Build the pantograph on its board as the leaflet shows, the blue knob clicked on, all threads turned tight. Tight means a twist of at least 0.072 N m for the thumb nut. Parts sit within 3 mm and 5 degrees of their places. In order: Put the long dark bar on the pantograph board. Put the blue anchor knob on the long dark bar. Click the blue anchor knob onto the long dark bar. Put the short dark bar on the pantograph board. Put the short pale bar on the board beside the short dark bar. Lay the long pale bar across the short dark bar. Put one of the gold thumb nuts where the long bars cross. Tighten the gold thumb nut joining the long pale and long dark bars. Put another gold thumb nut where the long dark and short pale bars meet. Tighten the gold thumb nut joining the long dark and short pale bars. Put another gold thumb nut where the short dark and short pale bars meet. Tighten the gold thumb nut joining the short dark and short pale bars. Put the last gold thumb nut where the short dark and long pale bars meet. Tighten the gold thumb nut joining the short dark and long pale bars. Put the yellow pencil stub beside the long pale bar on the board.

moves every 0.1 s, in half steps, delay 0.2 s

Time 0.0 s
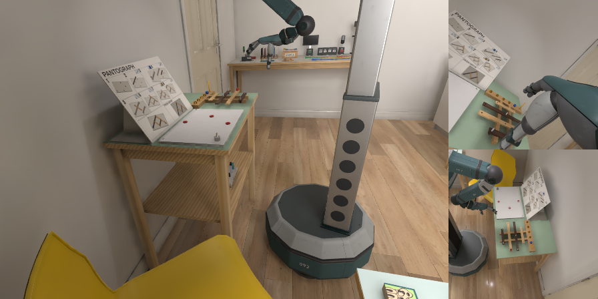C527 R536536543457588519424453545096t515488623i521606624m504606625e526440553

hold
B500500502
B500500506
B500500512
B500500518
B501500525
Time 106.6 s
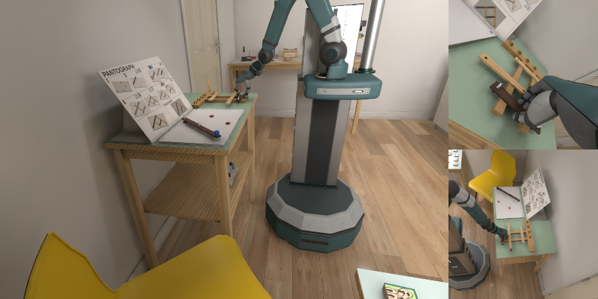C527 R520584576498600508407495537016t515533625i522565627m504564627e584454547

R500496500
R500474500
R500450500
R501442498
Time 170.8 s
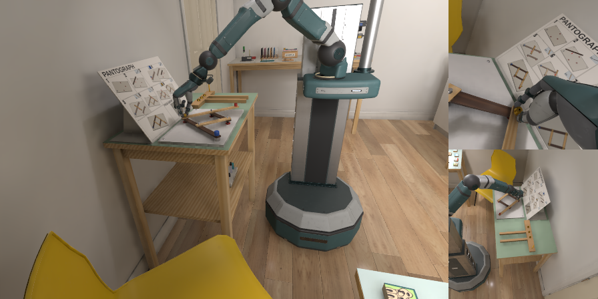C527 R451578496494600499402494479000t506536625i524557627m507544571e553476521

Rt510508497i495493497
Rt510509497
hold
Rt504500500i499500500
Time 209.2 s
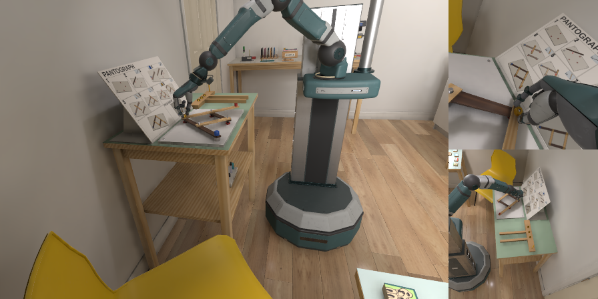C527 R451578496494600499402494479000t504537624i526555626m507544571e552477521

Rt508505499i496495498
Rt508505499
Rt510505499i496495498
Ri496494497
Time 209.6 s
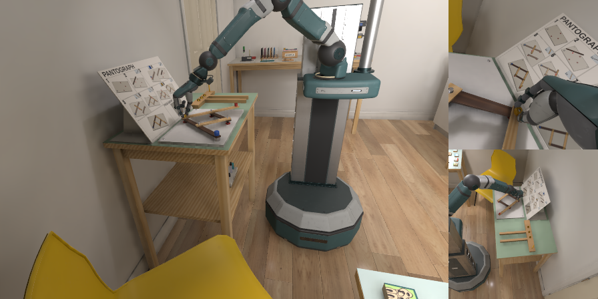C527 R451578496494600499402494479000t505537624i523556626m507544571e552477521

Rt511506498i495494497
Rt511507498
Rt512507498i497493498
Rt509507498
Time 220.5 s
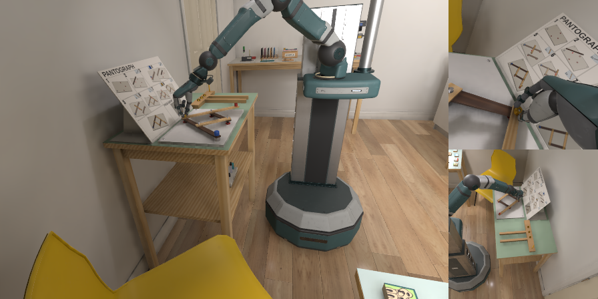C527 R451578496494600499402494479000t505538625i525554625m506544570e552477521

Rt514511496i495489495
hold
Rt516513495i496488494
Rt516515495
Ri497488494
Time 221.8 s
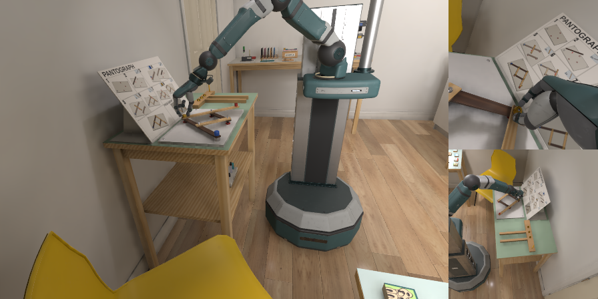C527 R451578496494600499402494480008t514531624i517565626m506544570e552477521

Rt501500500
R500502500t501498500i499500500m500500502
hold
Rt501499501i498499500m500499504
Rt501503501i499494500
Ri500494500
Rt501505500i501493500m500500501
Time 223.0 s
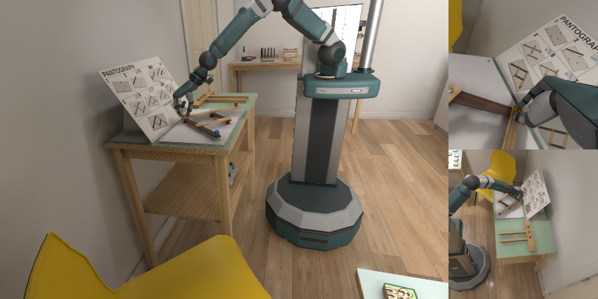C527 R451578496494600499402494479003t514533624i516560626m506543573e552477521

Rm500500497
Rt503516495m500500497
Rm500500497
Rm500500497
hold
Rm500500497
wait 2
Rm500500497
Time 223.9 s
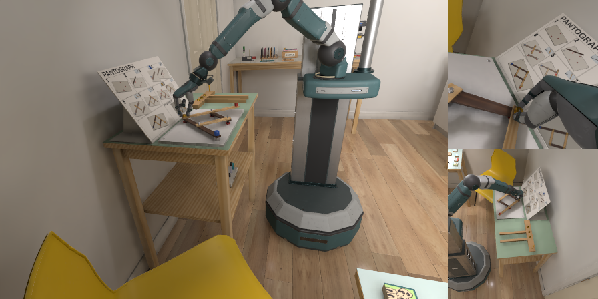C527 R451578496494600499402494479003t514534624i515560626m506544566e552477521

hold
hold
Rm500501498
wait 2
Rt502514496i502487496m500500501
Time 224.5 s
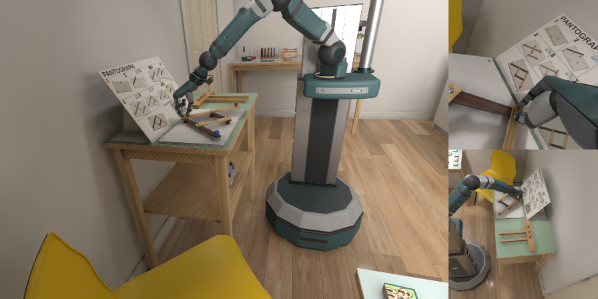C527 R451578496494600499402494479003t514534624i515560626m507545562e552477521

Rt500500499i500500499m500499502
Rt500495500i501505500m500499503
Rt496496500i504503500m500499503
Rt491499500i508500500m500500503
Rt488503500i511496500
Rt489505500i510494500m500500502
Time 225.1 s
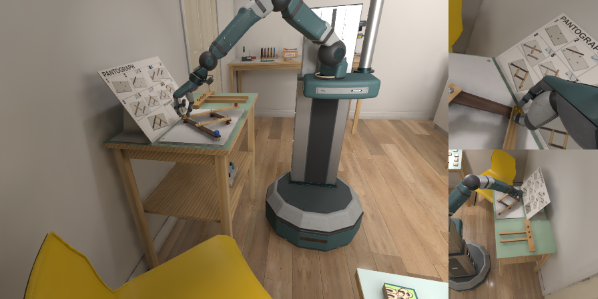C527 R451578496494600499402494479007t511532624i519563626m507544566e552477521

Rt496507500i504492499
Rt505511499i497488497m500500502
Rt512515498i493484495
Rt515510499i494489497
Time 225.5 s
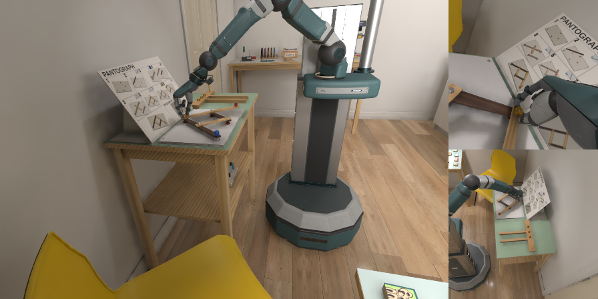C527 R451578496494600499402494479000t503538624i527555625m507544568e552477521

hold
Rt514509498i495490496
Rt514510497i496489495
Rt515512496i496489494
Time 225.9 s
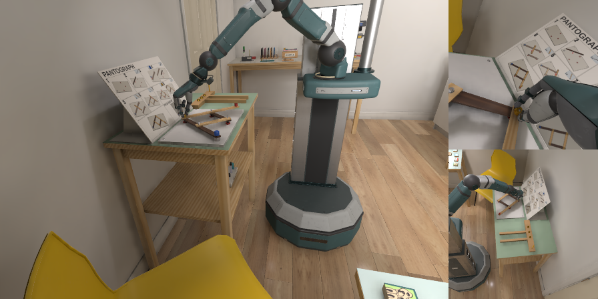C527 R451578496494600499402494479000t504538624i523555626m507544569e552477521

Rt515513495i496488494m500500501
Rt515514495
Ri497487495
R496502507t513516494
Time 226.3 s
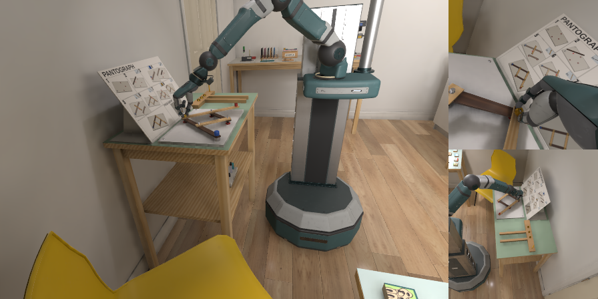C527 R452578495494600499402494479000t507536624i520556625m507544570e553477520

Rt507499500i497504500
Rt506496500i497507500
R497502510t506495500i497508500
Rt502496500i500504500
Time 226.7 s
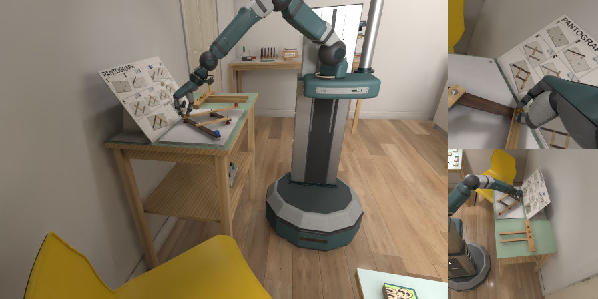C527 R451578495494600499402494479004t511533624i516560626m507544570e552477520

Rt494498500i506501500
R501500498t488502501i510497500
Rt486505501i511494500
R500502500t492506500i507493500
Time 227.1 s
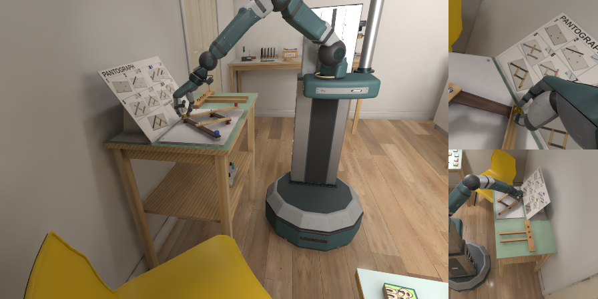C527 R451578496494600499402494480007t510532624i521563626m507544570e552477521

Rt501509499i500490498
Rt510513498i495486496
R498502499t513515497i493484495
Rt514509499i495490497
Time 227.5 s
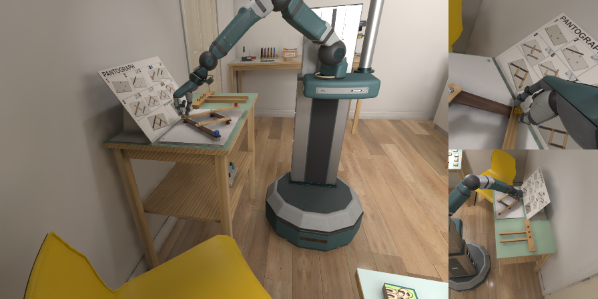C527 R451578496494600499402494479000t503539624i526555625m507544570e552477521

hold
Rt515510498
Rt515511497i496489495
Rt515512495i496488494
Rt515513495i496488494
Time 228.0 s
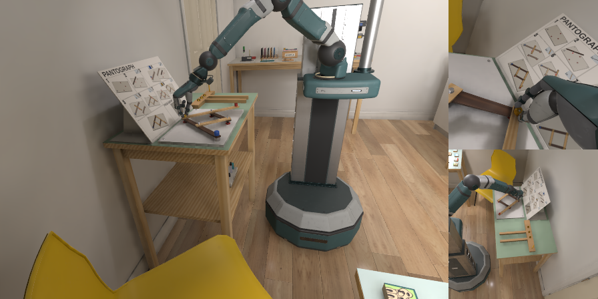C527 R451578496494600499402494479000t504538624i523555626m507544570e552477521

Rt516514495i497487494
hold
Rt515517495i499487495
R497502510t507498500i498505500
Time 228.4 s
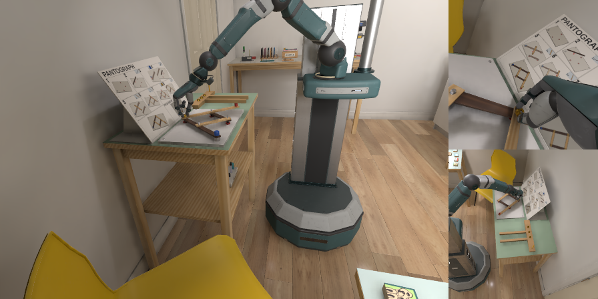C527 R452578494494600499402494479000t508535624i518556625m507544570e552477520

Rt507495500i498508500
Rt506495500i498508500
Rt499497500i503503500
Rt491500501i509499501
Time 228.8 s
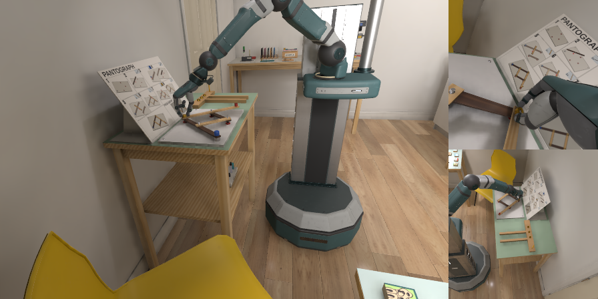C527 R451578496494600499402494479006t514532624i516563625m507544570e552477521

R501500498t487503501i512495501
R500502500t488506500i509493500
Rt496508500i502491499
Rt506512499i496487497
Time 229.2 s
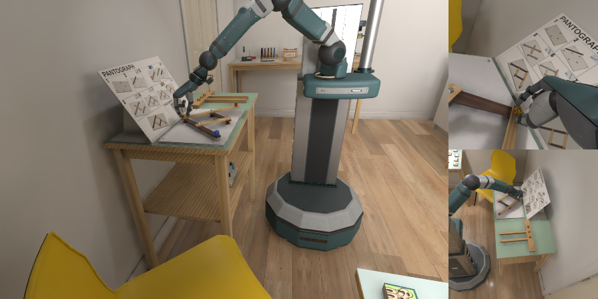C527 R451578496494600499402494479003t503534625i527560626m507544570e552477521

Rt512515498i493484495
Rt515509498i495489496
Ri495490496
Rt515509497
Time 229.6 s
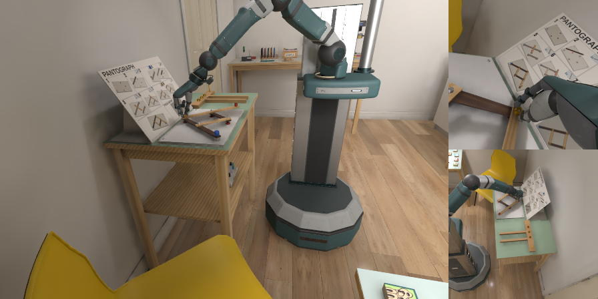C527 R451578496494600499402494479000t503540624i525555626m507544570e552477521

Rt514510497i495489495
Rt515512496i496488494
Rt516513496
Rt517514495i498487494
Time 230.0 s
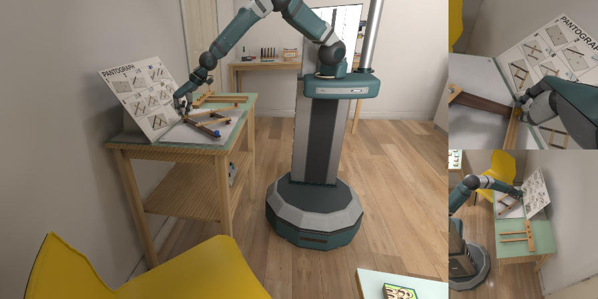C527 R451578495494600499402494479000t503538623i521556626m507544570e552477521

hold
hold
Rt513513496i499488495
Rt513505499i498496498
Rt513495501i496506500
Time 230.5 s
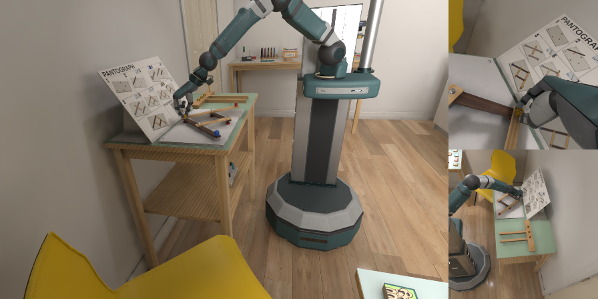C527 R451579495494600499402494479000t502537622i519556625m507544570e552477520

Rt514492502i497509501
Rt511495502
hold
Rt500498501i500501500
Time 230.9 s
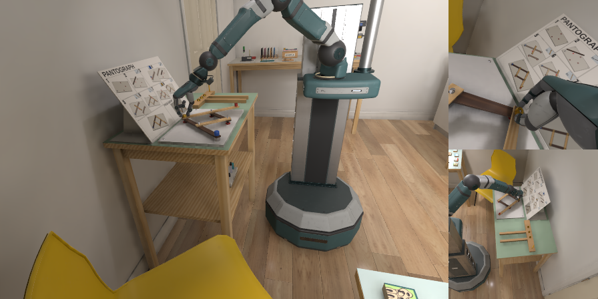C527 R451578496494600499402494479007t513531623i515564626m507544570e552477521

hold
Rt500499500m500500501
Rt502498500m500500502
hold
R500500500t502494501i500503500m500500502
R504482511500502500500t502494501m500500502
R506462528500504500500t502493501
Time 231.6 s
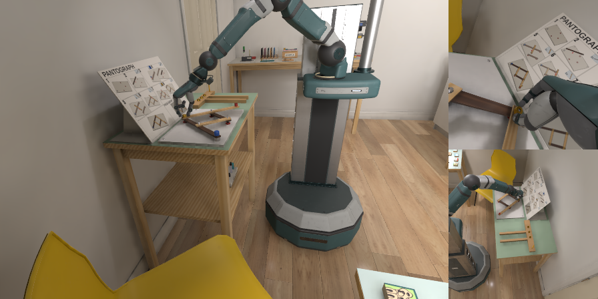C527 R451578496494600499402494479009t514530624i515565626m507544572e552477521

R513464560500510497500t501498500m500500502
R521482590501516496500t499500500
R524496606501518496500
R525500608501518496500t499501500
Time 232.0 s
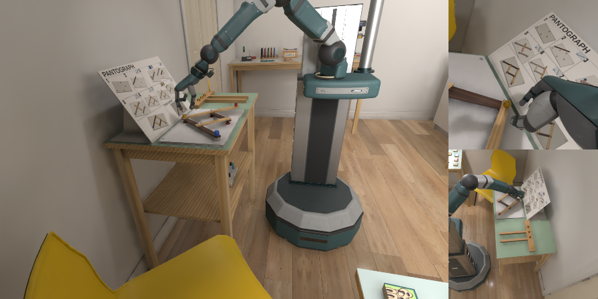C527 R454572507496600499401496486015t516525624i515567626m507544574e557471526

R526500610501520496500
R526500613499520494500
R521500613501520496500
R515500614500520497500
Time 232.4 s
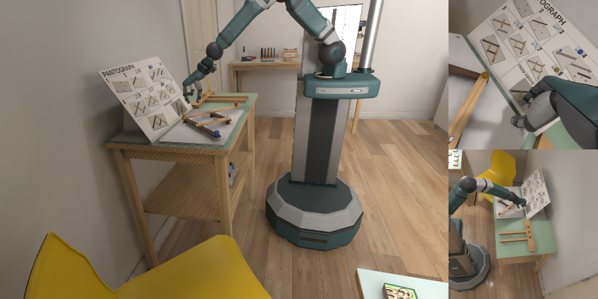C527 R459572530499600500400499501014t515526624i515567626m507544574e560468534

R504500615501520498500
R495500616501520498500
R491502615500520500500
R492504607500518500500
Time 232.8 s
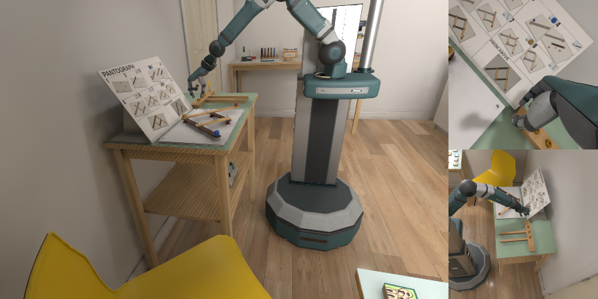C527 R460572554500600500401500515014t515526624i515567626m507544574e560468542

R495514581500512500500
R498528553500508500500
R500522526
hold
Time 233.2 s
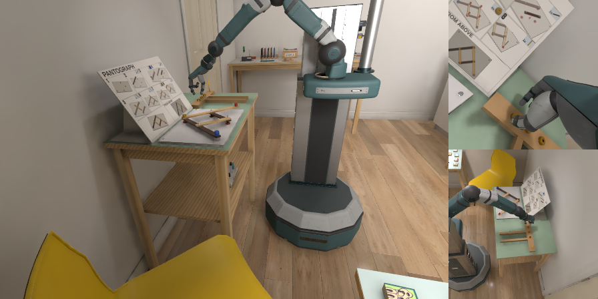C527 R459576570500600499403501526014t515526624i515567626m507544574e557472549

R500500503
hold
R500500500500500500500
hold
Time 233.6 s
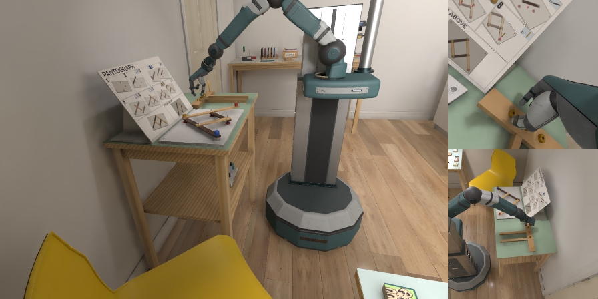C527 R459577572500600500403500526014t515526624i515567626m507544574e557473550

hold
R500500500
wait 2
R500514500
R500526500
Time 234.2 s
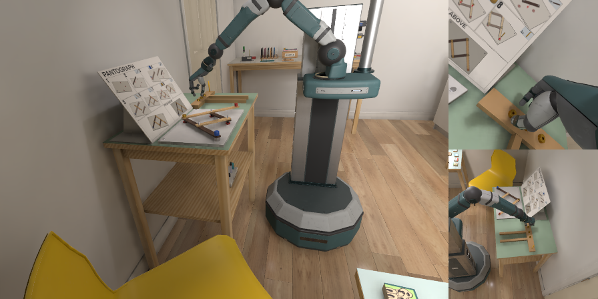C527 R459577572500600500403500526014t515526624i515567626m507544574e557472550

R500530500
R500526500
R500514500
hold
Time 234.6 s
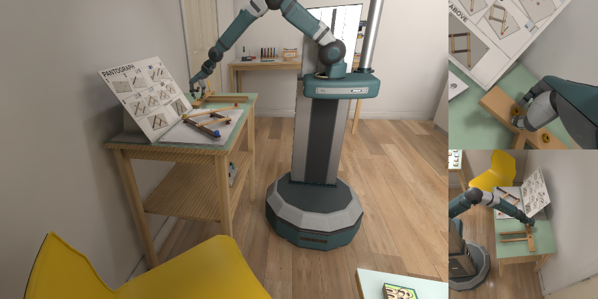C527 R459582572500600500403500526014t515526624i515567626m507544574e555475550

hold
Rt500505500i500494500
hold
Rt500505500i500493500
Rt500505500i501492499
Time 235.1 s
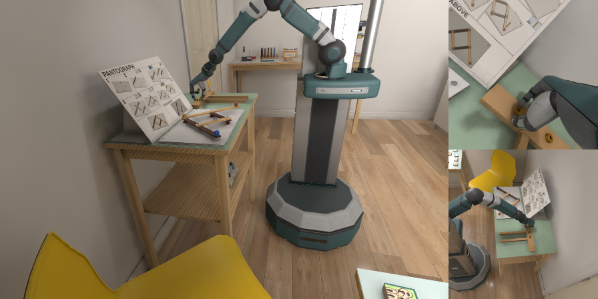C527 R459583572500600500403500526012t515528624i515566626m507544574e554475550

Rt500505500i501492500
Rt500502499i500495498
Rt501507498i501492497m500500498
Rt501511496i502488495m500500497
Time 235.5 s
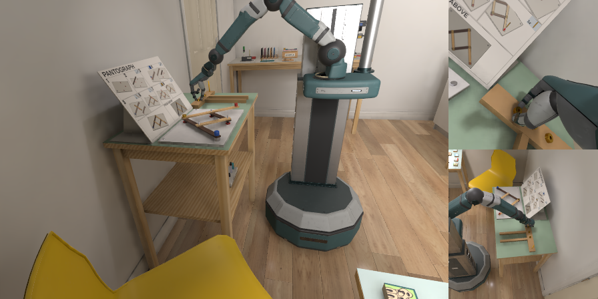C527 R459582572500600500403500526006t515531625i515560627m507544574e555475550

Rt501513496
Rt501513496i502488496m500500497
Rt502511497i502490497m500500497
Rt502508498i502491498m500500497
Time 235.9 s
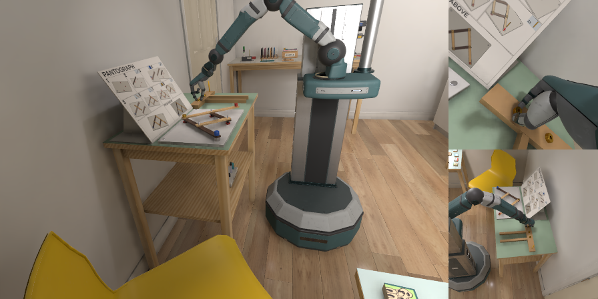C527 R459583572500600500403500526005t515532624i516559626m507544572e554475550

Rm500500497
R500486500t502509498i501491497m500500497
R500460497t502510497i501490496m500500497
R502444478500496500500m500500497
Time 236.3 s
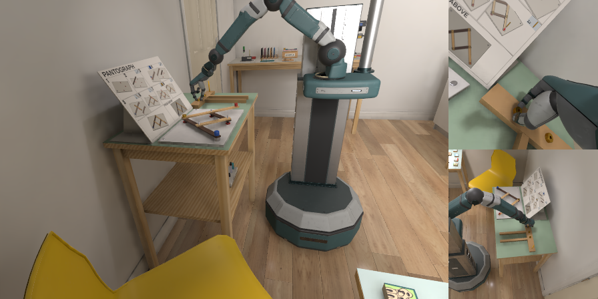C527 R459583572500600500403500526005t515532624i516559626m507544568e555475550

R505448447500490500500t502511497i501490497m500500497
R507466420500486500500m500500497
R508484403500482500500m500501498
R508496395500482500500t502511497
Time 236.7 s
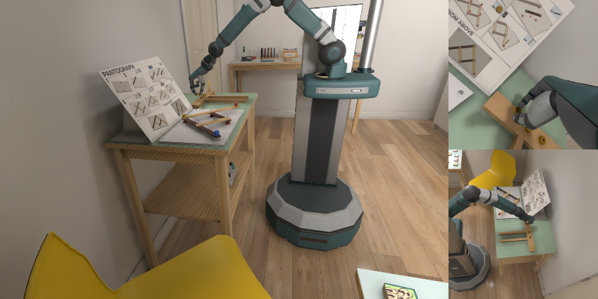C527 R460572565500600500402500522005t515532624i516559626m507544565e560469546

R508500393500480500500i502489496
R508500390500480500500t502512497i502488496
R508498390498480499500
R510500391498482499500
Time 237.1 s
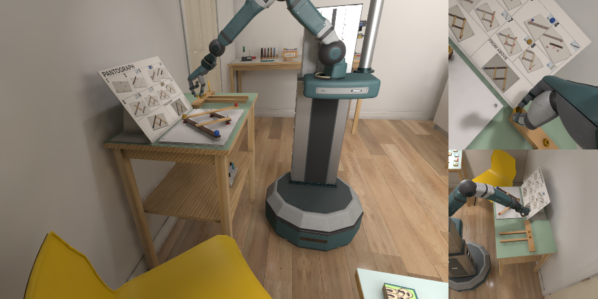C527 R462571543500600501400500508005t515532624i516559626m507545563e562466538

R510500391500480500500t503513496
R508500390500480500500
R508500390500480500500
R508500390500480500500
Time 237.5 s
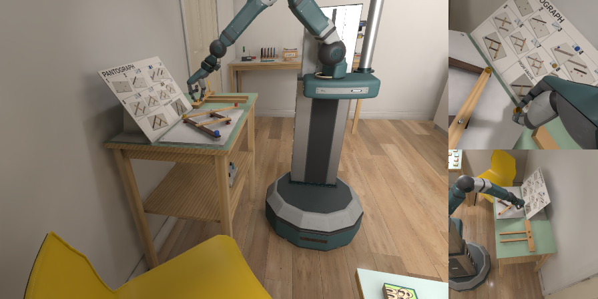C527 R464571521500600501400500493005t515532624i516559626m507545563e563466530

R511500390500482500500
R511500390498482499500
R511500390500482500500
R510500391499482502500
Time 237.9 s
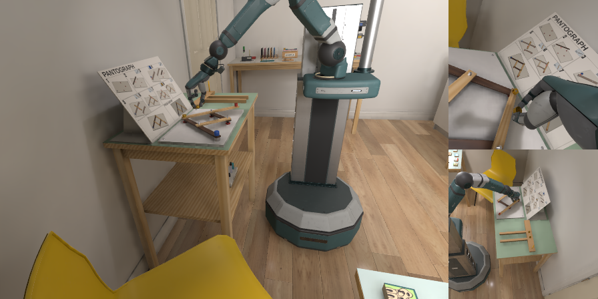C527 R466571498500600500402500479005t516532624i516559626m507545563e562467522

R510502397499482502500
R509508414500486500500
R507518438500490500500
R504518464500494500500
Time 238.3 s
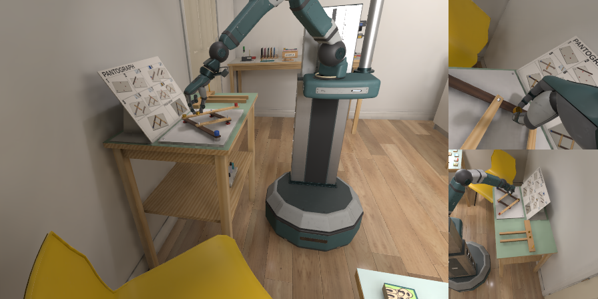C527 R468572477500600500406500466005t516532624i516559626m507545563e562469514

R503512484
R501502496
hold
hold
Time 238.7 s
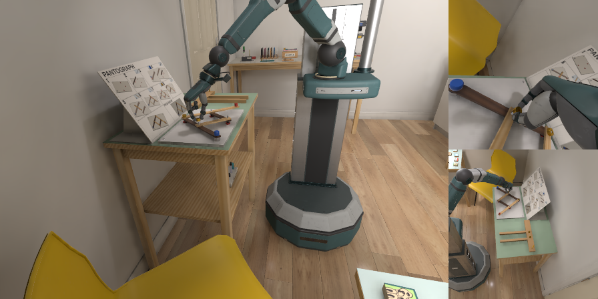C527 R468575471500600501407501462005t516532624i516559626m507545563e560471512

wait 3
R501502498
R501504498
R500504500
R500504500
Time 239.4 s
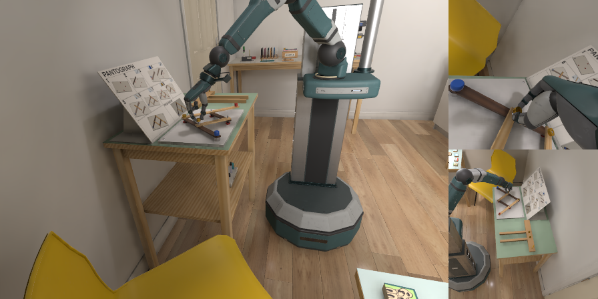C527 R469575470500600500407500462005t516532624i516559626m507545563e560471511

R500506500
R500508500
R502510501
R502510501
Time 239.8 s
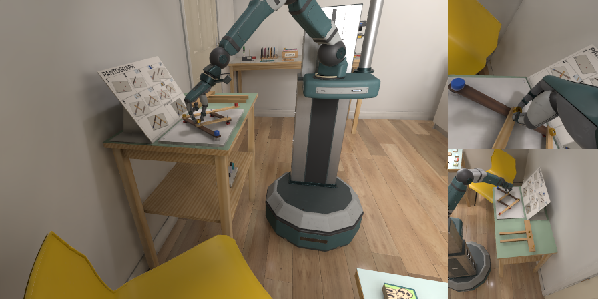C527 R469576470500600500407500462005t516532624i516559626m507545563e560472511

R500506500
hold
hold
hold
hold
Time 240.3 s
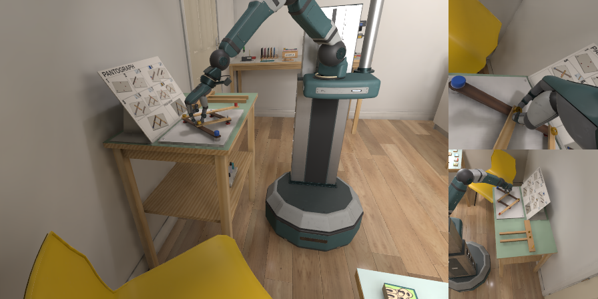C527 R469578470500600500407500462005t516532624i516559626m507545563e559472511

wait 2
Rt501506498i501494498
R501502498t500499500i500499500
Rt500498500i500502500
Rt500496500i499504500
hold
Rt500498500
Rt500501500i500503500m500499503
hold
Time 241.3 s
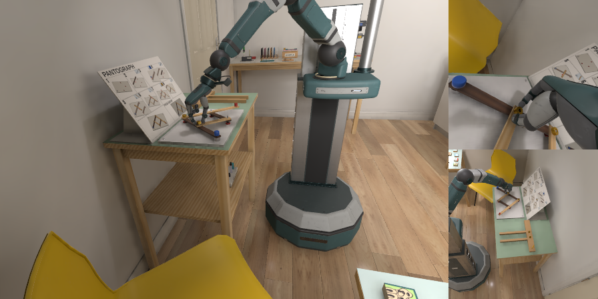C527 R469578470500600500407500462011t515528624i515563626m507545563e559472511

R502498501499500504500m499499507
R504498501497500510500m499500505
R504500501497500510500
R503500500498500506500m500500502
